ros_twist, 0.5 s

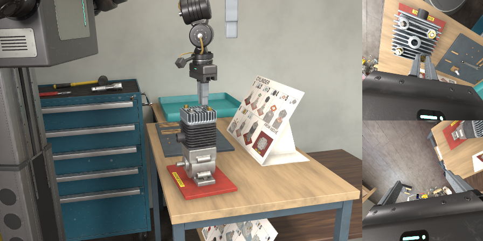R 585 -293 498, 0 0 -100, 0 100 0, 110. L 506 75 267, 0 1 -100, -47 88 1, 12. Base. Camera 567 -980 518, -12 95 -29, 99 12 -4

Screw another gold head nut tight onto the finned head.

right_twist: {linear: {x: 0.000, y: 0.000, z: 0.000}, angular: {x: 0.00, y: 0.00, z: 0.00}}
right_gripper: {position: 0.110}
left_twist: {linear: {x: 0.000, y: 0.001, z: 0.000}, angular: {x: 0.00, y: 0.00, z: 0.23}}
left_gripper: {position: 0.023}
cmd_vel: {linear: {x: 0.000, y: 0.000}, angular: {z: 0.000}}
